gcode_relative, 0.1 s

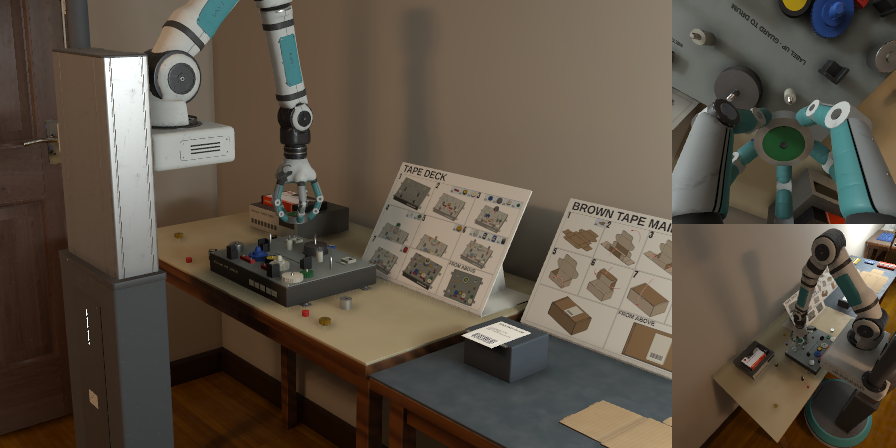R 419 20 938, 0 1 -100, 32 95 1, 53, tips 0 -34 146, 32 -10 146, 21 28 147, -20 28 146, -34 -11 146. Base. Camera -816 -1682 1484, 60 75 -26, 78 -63 0

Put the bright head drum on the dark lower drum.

G91 G1 X1.6 Y-16.0 Z-0.9 A0.0 B0.0 C0.0 S38.6
